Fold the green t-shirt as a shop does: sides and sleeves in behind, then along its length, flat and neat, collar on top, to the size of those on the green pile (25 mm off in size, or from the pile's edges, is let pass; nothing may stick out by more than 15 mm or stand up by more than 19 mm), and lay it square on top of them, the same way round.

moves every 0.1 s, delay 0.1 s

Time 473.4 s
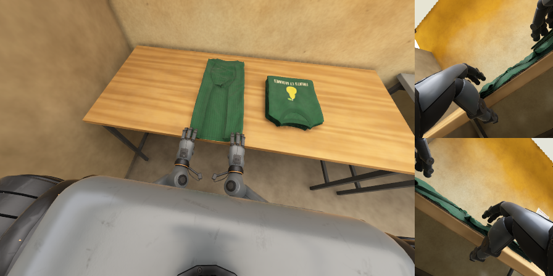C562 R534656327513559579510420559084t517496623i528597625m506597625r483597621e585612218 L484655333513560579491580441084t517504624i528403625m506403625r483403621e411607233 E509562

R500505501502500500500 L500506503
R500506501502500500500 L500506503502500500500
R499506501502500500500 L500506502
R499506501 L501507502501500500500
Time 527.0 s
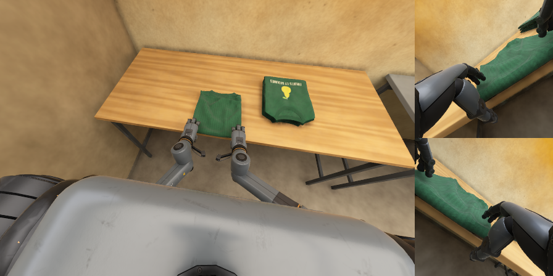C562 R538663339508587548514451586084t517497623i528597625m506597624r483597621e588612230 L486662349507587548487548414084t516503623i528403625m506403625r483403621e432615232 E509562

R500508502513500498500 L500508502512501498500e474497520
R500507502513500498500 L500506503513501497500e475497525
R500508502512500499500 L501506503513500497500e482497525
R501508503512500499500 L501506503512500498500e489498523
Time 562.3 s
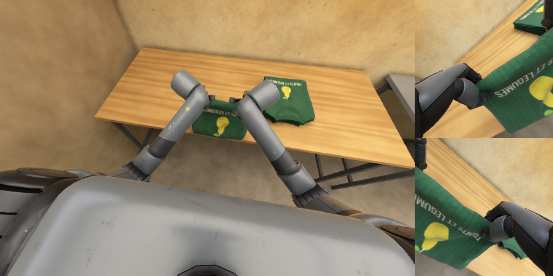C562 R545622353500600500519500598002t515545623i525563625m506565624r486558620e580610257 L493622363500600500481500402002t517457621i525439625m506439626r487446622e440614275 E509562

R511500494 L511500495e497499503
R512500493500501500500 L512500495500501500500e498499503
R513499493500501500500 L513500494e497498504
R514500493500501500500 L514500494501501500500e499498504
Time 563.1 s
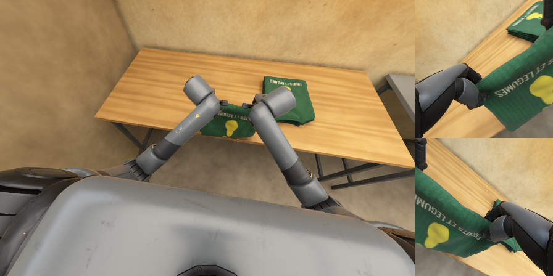C562 R556622348500600502521498598002t515545623i525563625m506565624r486558620e585611248 L504622359500600503479503402002t517457621i525439625m506439626r487446622e441613277 E509562

R515500492500501499500 L516500494500501500500e500498507
R515500492501501499500 L515500494501501500500e494496510
R515499493 L513499494501501500500e498497507
R513499493501501500500 L514499494e504499503
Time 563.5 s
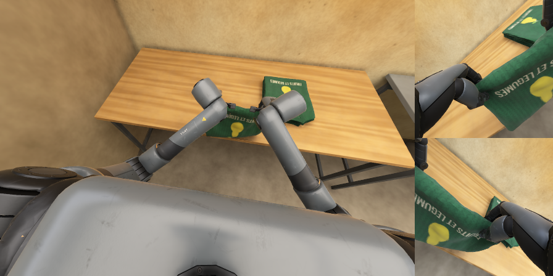C562 R562622344501600503523497597002t515545623i525563625m506565624r486558620e588611242 L511622356500600503477503403002t517457621i525439625m506439626r487446622e441612279 E509562

R513500493 L514500494500501499500
R513501493500501500500 L513500495501501499500e503499503
R511499494 L512500495501501500500e500497506
R509499495 L509500496e499496507
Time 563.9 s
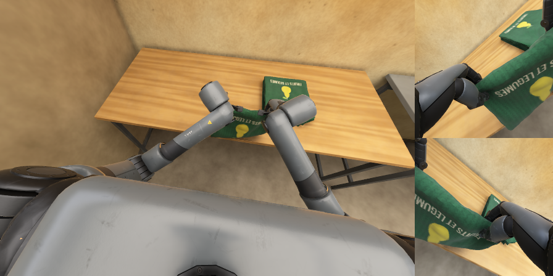C562 R568622341501600504524496597002t515545623i525563625m506565624r486558620e590610238 L517622354501600504476504403002t517457621i525439625m506439626r487446622e443612281 E509562

R508500496500501499500 L508500497500501500500e499496506
R508500496 L507499497e500498504
R506500497 L505500498e501500502
R503500498 L503500499
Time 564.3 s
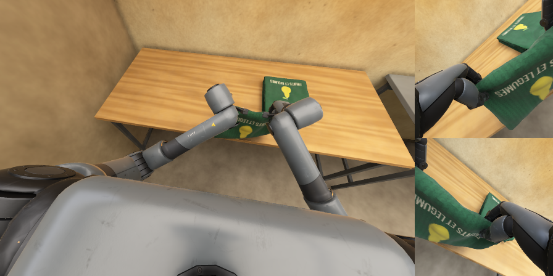C562 R572622339502600504525496597002t515545623i525563625m506565624r486558620e592610234 L521622352501600505475505403002t517457621i525439625m506439626r487446622e443610283 E509562

hold
hold
hold
hold
hold
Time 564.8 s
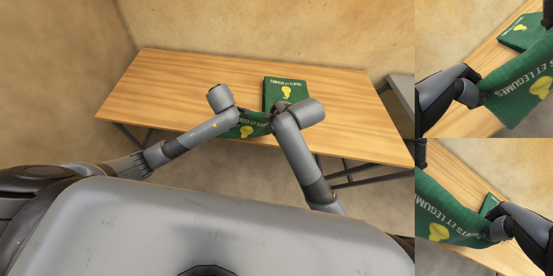C562 R573622339502600504525496597002t515545623i525563625m506565624r486558620e592610234 L522622352501600505475505403002t517457621i525439625m506439626r487446622e444610284 E509562

R501499498501502501500 L501500500500502499500
R501499495501503501500 L502500500500503499500
R502500493501504500500 L503499500500504500500
R503500492501505500500 L505499500501505500500
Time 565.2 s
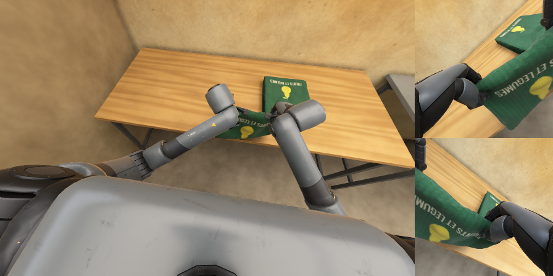C562 R573622338501600505528495596002t515545623i525563625m506565624r486558620e591610233 L523622352502600505472505404002t518457621i525439625m506439626r487446622e443610283 E509562

R503500491501505500500 L506500501501505500500
R503499490500506500500 L507500501500506499500
R504500490500507500500 L508500500500507499500
R504500490500506499500 L509500500501507500500
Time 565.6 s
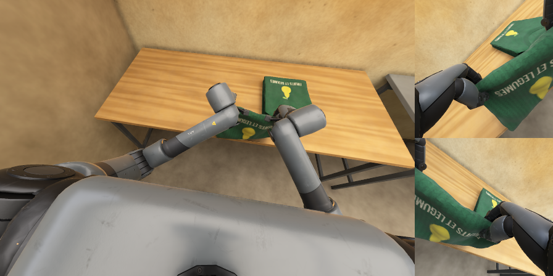C562 R575622334501600506536494593002t515545623i525563625m506565624r486558620e590611229 L526622352503600505464506407002t518457621i525439625m506439626r487446622e443610285 E509562

R505500489500506499500 L510500500501506500500
R506499489500506500500 L511499500500506499500
R508500490500505500500e501498490 L512499499500505499500
R508500492500504500500e502498491 L512500499501505500500
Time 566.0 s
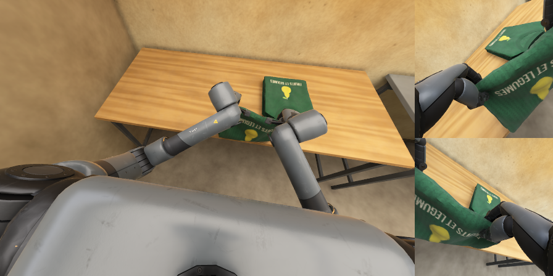C562 R577622329502600506545493589002t514545623i525563625m506565624r486558620e588611225 L530622353503600506455507411002t518457621i525439625m506439626r487446622e444609286 E509562

R509500493500504500500e501498492 L512500498501504500500
R510500493500503500500e501499492 L512500498500503500500
R511499494500503499500 L513499498500502499500
R512500494 L514499497500502499500e503494510
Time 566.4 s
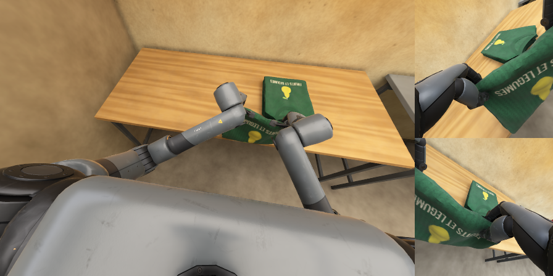C562 R581622326503600507549493587002t514545623i525563625m506565624r486558620e589610221 L536622352504600506451507413002t518457621i525439625m506439626r487446622e446608288 E509562

R513499494500502500500 L514500497500502500500e500490515
R512499494500502500500 L513500498500502500500e503492512
R512500494500502500500 L514500497500502500500e507496507
R513500495 L514499497500502500500e506494508
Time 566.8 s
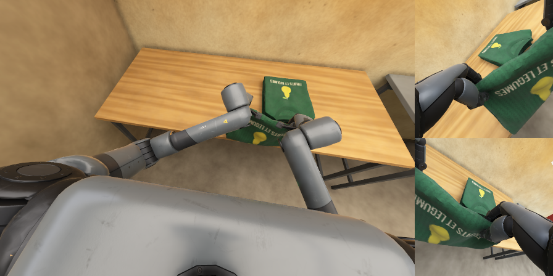C562 R587622323504600507552493585002t514545623i525563625m506565624r486558620e590610217 L542622351504600506448507415002t518457621i525439625m506439626r487446622e448605293 E509562

R513500495500501500500 L514499497e504492510
R512500496500501500500 L512500498e504492510
R511500496 L512500497500501499500e504493508
R510500496500501500500 L511499497e505493508
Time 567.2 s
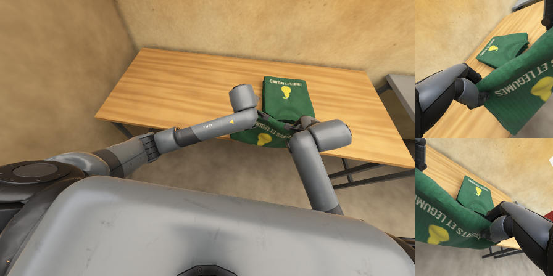C562 R592622321503600507553493584002t514545623i525563625m506565624r486558620e590608214 L548622349504600506447507416002t518457621i525439625m506439626r487446622e450602297 E509562

R510499497 L510500498e504493508
R509499498 L509499498e504493508
R508500498 L507499498e503493507
R506500498 L505500499e502494507
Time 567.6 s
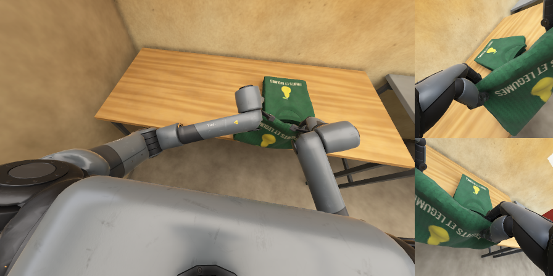C562 R597622320503600507554492584002t514545623i525563625m506565624r486558620e591608212 L552622348504600506446508416002t518457621i525439625m506439626r487446622e452599300 E509562

L503500500
hold
hold
hold
R500500500
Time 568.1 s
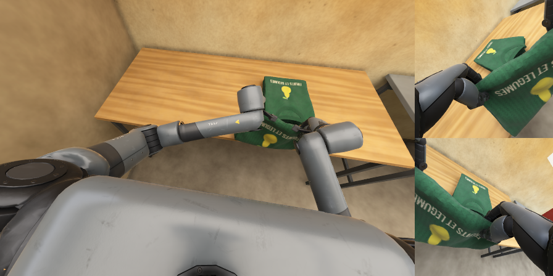C562 R598622320503600507554493584002t514545623i525563625m506565624r486558620e591607211 L554622348505600506446508416002t518457621i525439625m506439626r487446622e453597302 E509562

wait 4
R499500500 L499500500
R499500501 L498500500 B500500498
R499499501 B500500496
R499499501 L498500501 B500500494
R498500502500499500500 L497500501500499501500 B500500492
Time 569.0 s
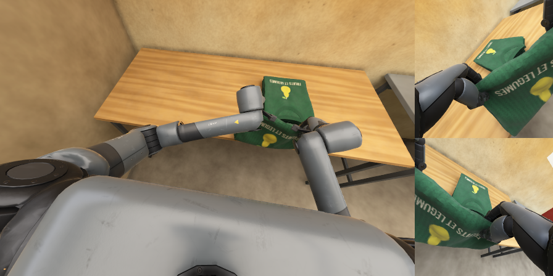C562 R597622320503600507554493584002t514545623i525563625m506565624r486558620e591607212 L553622348505600506446508416002t518457621i525439625m506439626r487446622e452597301 E509562

R497500503 L496499501 B500500491
R496500504500499500500 L495499502500499500500 B500500490
R494500505500498500500 L493500503 B500500489
R492499506500498500500 L491500504500498500500 B500500488
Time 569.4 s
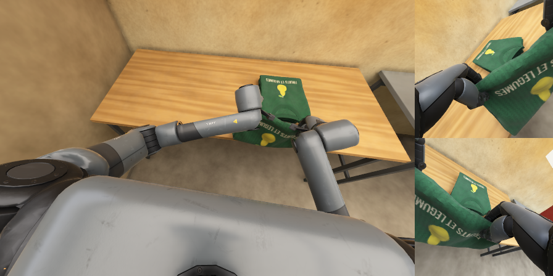C562 R596622322503600507552493585002t514545623i525563625m506565624r486558620e591608214 L551622349504600506448507415002t518457621i525439625m506439626r487446622e451597301 E509562

R492499507500498500500 L490500504500497500500 B500500487
R492500508500497500500 L489500504 B500500485
R491500508500497500500 L488500504500498500500 B500500484
R490500508500497500500 L487500504500497500500 B500500483
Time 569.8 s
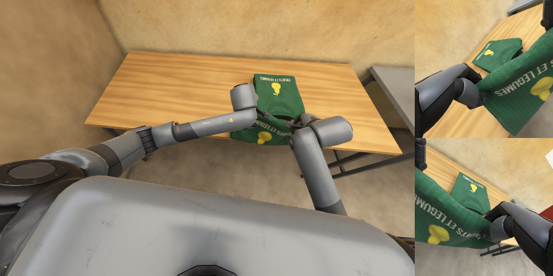C562 R592622325503600507549492587002t514545623i525563625m506565624r486558620e592608217 L547622351504600506450507414002t518457621i525439625m506439626r487446622e448598301 E509562

R488499510500497500500 L485499505500496500500 B500500482
R487499510500497500500 L484499505500497500500 B500500481
R487499511500497500500 L484500505500497500500 B500500480
R486500511500496500500 L483500505500496500500 B500500479
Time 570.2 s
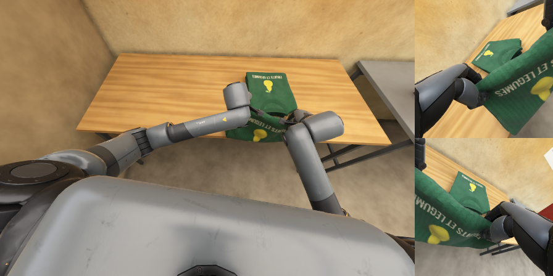C562 R587622330503600507545492589002t514545623i525563625m506565624r486558620e592609222 L540622353504600506455507411002t518457621i525439625m506439626r487446622e444599299 E509562

R485500511500496500500 L482500505500496500500 B500500479
R484500511500496500500 L481500504500496501500 B500500478
R483499512500495500500 L480500504500496501500e486499498 B500500478
R482499512500495500500 L479500505500496500500 B500500477
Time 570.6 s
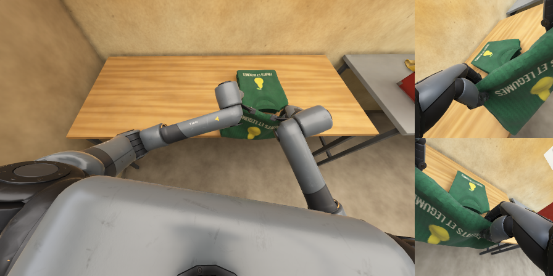C562 R580622335503600507539492592002t514545623i525563625m506565624r486558620e591610228 L532622355503600507461507408002t518457621i525439625m506439626r487446622e439600298 E509562

R482500512500496500500 L479500505500496500500 B500500476
R482500512500496500500 L479500504500495500500 B500500476
R481499511500495501500 L479499503500495500500 B500500476
R481500511500495501500 L477500503500495500500 B500500476
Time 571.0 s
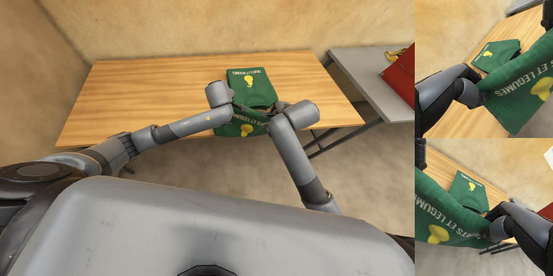C562 R572622340502600507533493594002t514545623i525563625m506565624r486558620e590611235 L523622357503600507467507406002t518457621i525439625m506439626r487446622e433600296 E509562

R480500511500495500500e499500515 L477500503500495500500 B500500475
R479499511500495500500e499499515 L477500503500495500500 B500500476
R479500511500495500500 L477499502500496500500 B500500476
R479500510500495500500 L476500502500496501500 B500500476
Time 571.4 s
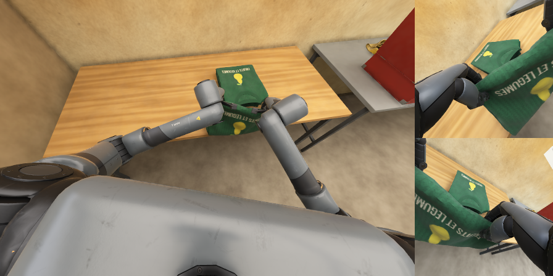C562 R563622345501600507525493596002t514545623i525563625m506565624r486558620e589611241 L512622359502600507475507404002t518457621i525439625m506439626r487446622e427601292 E509562

R479499509500495500500 L477500501500495501500 B500500476
R479499509500495500500 L478500500500495500500e485499493 B500500477
R480500509500496500500 L477499501500495500500e484498493 B500500477
R479500508500496500500 L477500501500495500500 B500500478
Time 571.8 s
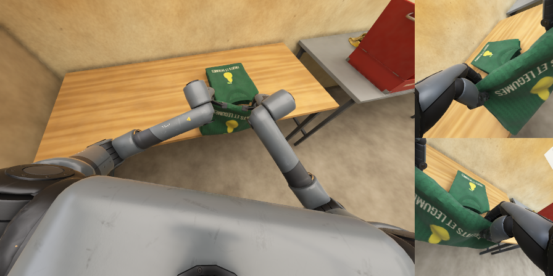C562 R554622350501600507518493598002t514545623i525563625m506565624r486558620e586611248 L502622359501600507482507402002t518457621i525439625m506439626r487446622e420601289 E509562

R480499508500495500500 L479500500500496500500 B500500478
R480499507500495501500 L479500499500496500500 B500500479
R480499506500496501500 L479500498500496500500 B500500480
R481500506501496500500 L479500498500496501500 B500500481
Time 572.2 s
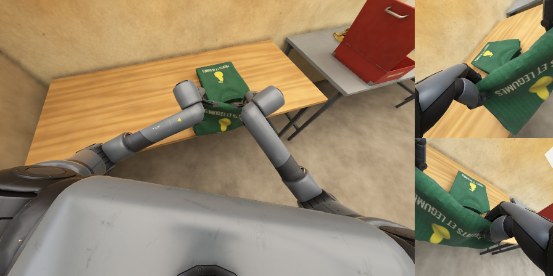C562 R545622353500600507511493599002t514545623i525563625m506565624r486558620e583611253 L493622359501600507488507401002t518457621i525439625m506439626r487446622e415600285 E509562

R481500506501496500500 L481499498500496500500 B500500482
R482500505500496500500 L482499499500496500500 B500500483
R483500504500496500500 L483500498500496500500 B500500484
R484499504500497500500 L484500498500496500500 B500500485
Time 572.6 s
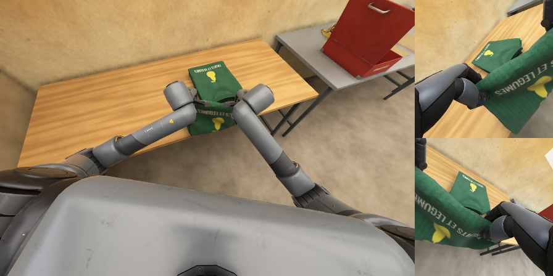C562 R537622356500600507505493600002t514545623i525563625m506565624r486558620e580610257 L484622358501600507494507400002t518457621i525439625m506439626r487446622e410600281 E509562

R485500504500497500500 L484500498500497500500e490496494 B500500486
R487500503500497500500 L485500498500497500500e490495494 B500500488
R487499503500497500500 L487500498500497500500 B500500489
R488499502500497500500 L488499498500498500500 B500500490
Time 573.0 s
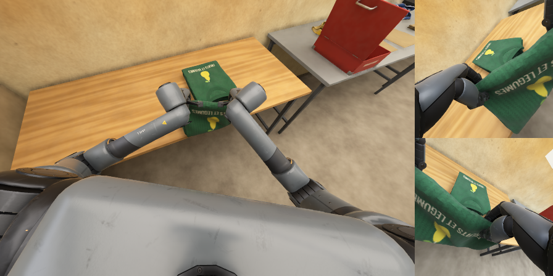C562 R530622357500600507501493600002t514545623i525563625m506565624r486558620e577610260 L478622358501600507500507400002t518457621i525439625m506439626r487446622e406599277 E509562

R490500502500498500500 L490500497500498501500 B500500492
R491500502500498500500 L491500498500498501500 B500500493
R492500501 L492499498500498500500 B500500495
R493500501500499500500 L493499498 B500500496
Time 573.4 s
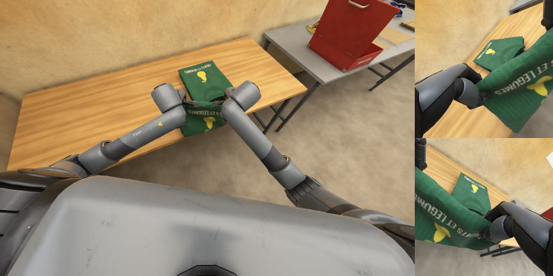C562 R526622358500600507497493600002t514545623i525563625m506565624r486558620e575610262 L473622357500600508503508400002t518457621i525439625m506439626r487446622e404598275 E509562

R495499501500499500500e501498504 L494500499 B500500498
R496499500500499500500 L496500499500499500500
R497500500 L497500499
R498500500500499501500
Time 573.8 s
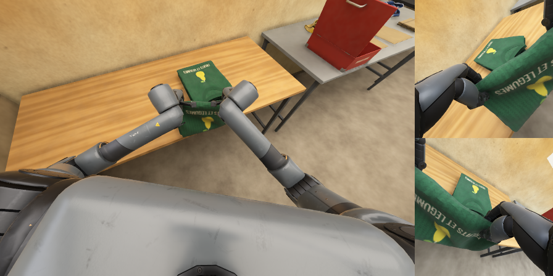C562 R523622359500600507496493600002t514545623i525563625m506565624r486558620e575609263 L471622356500600507505507400002t518457621i525439625m506439626r487446622e402598273 E509562

R498500500 L498500500
R499500500
hold
hold
hold
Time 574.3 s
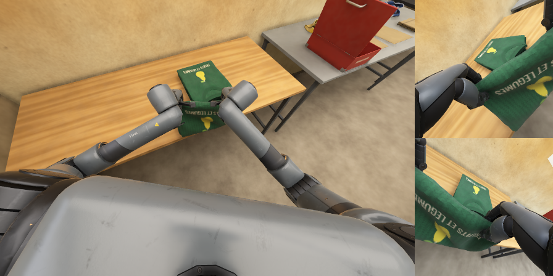C562 R523622359499600507495493600002t514545623i525563625m506565624r486558620e575609263 L470622356500600507505507400002t518457621i525439625m506439626r487446622e402598273 E509562

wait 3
R502500501 L502500501
R504500502500500499500 L504499502
R506500503 L506499503
R507500503 L507500503
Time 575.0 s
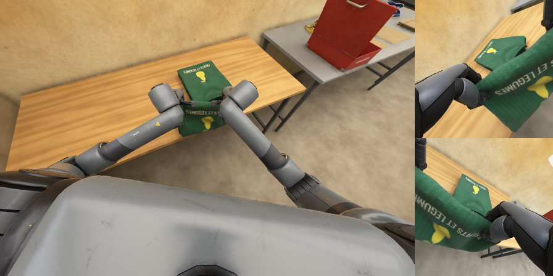C562 R524622359500600507495493600002t514545623i525563625m506565624r486558620e575609264 L472622357500600507505507400002t518457621i525439625m506439626r487446622e403598274 E509562

R508500504 L508500504
R510500504 L510500504
R511499505 L511500504
R512500505499500500500 L512499505
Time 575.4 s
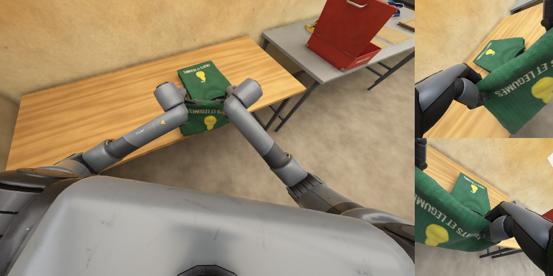C562 R528622361500600507495493600002t514545623i525563625m506565624r486558620e577608264 L475622359500600507505507400002t518457621i525439625m506439626r487446622e406599277 E509562

R512500506 L512499506
R512499507 L512500506
R512499507 L512500506
R513500506 L513500506499499500500
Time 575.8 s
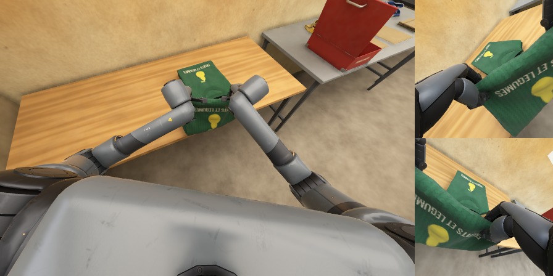C562 R533622364499600507495493600002t514545623i525563625m506565624r486558620e579608264 L481622361500600507505507400002t518457621i525439625m506439626r487446622e410600281 E509562

R514500506 L514500506
R514500507 L514500506500500500500
R514500507500499500500 L513499507
R513499507 L513499507
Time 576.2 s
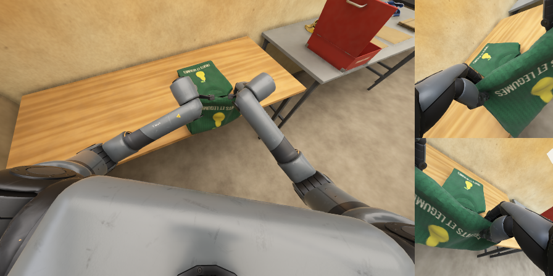C562 R539622367499600506495494600002t514545623i525563625m506565624r486558620e581606265 L486622364499600506505506400002t518457621i525439625m506439626r487446622e416601285 E509562

R513499507 L514499506
R514500507 L513500506
R514499506 L513500506
R512499506499500500500 L513500506
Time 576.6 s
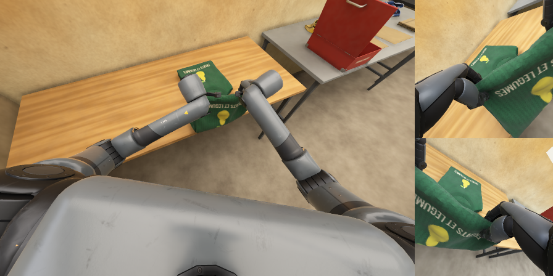C562 R545622370499600506494494600002t514545623i525563625m506565624r486558620e583605266 L492622367499600506505506400002t518457621i525439625m506439626r487446622e421601289 E509562

R512500506 L512499506e509497510
R511500506 L510499505499500500500
R510500505 L510499505
R510499504 L510500504
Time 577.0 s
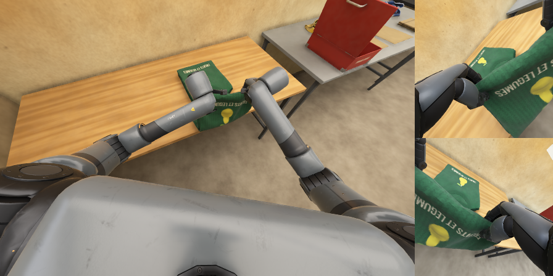C562 R550622373499600505494495600002t514545623i525563625m506565624r486558620e585604267 L498622369499600506505506400002t518457621i525439625m506439626r487446622e425600293 E509562

R509499504 L508500503
R507499504 L507500503
R505500503 L506500503
R504500502 L504500502
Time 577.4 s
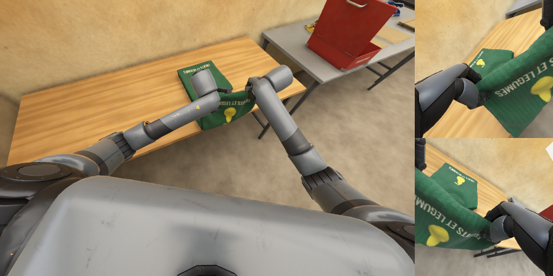C562 R553622375499600506494494600002t514545623i525563625m506565624r486558620e586603267 L501622371499600505505506400002t518457621i525439625m506439626r487446622e429600295 E509562

R503500501 L502500501
hold
hold
hold
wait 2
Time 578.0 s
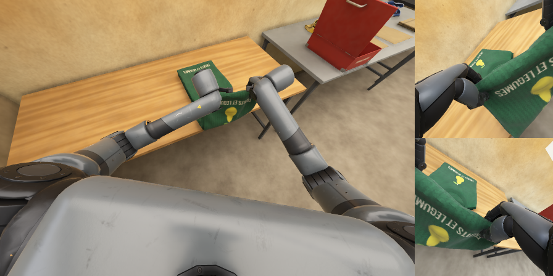C562 R554622375499600506494494600002t514545623i525563625m506565624r486558620e586602268 L502622372499600506505506400002t518457621i525439625m506439626r487446622e430599296 E509562

R500499499
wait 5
R502500501500499499500 L502499501500499500500
R505500502 L504499502
R507500503 L506499503
R508500503 L507499504
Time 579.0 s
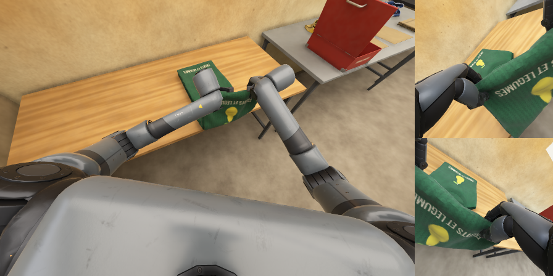C562 R555622375500600506493494600002t514545623i525563625m506565624r486558620e587602268 L503622372499600505506505400002t518457621i525439625m506439626r487446622e431599297 E509562

R508499503 L508500504500500499500
R507499504 L508500504
R506500503 L506500503
R505500502 L505499502500500500500
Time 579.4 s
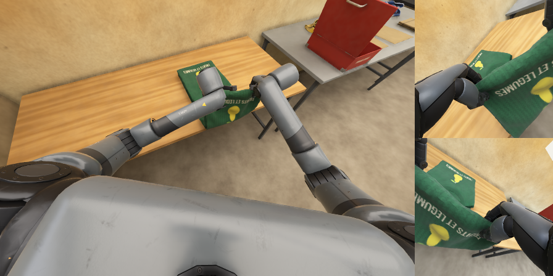C562 R559622377500600505493495600002t514545623i525563625m506565624r486558620e588601268 L506622374500600505507505400002t518457621i525439625m506439626r487446622e434599298 E509562

R503499501
hold
hold
hold
R500500500 L500500500
